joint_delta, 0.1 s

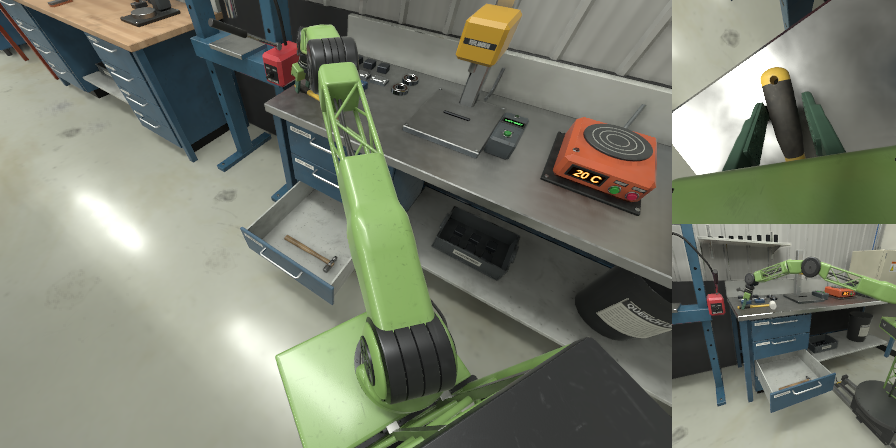R joints 14 69 39 12 52 -32, 1230 -241 596, 37 8 -93, 22 -98 0, 45. Torso joints 653. Base. Camera 7 163 1256, 54 -26 -80, -43 -90 0

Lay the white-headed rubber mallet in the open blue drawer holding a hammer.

R500500500500500500485 B500500500
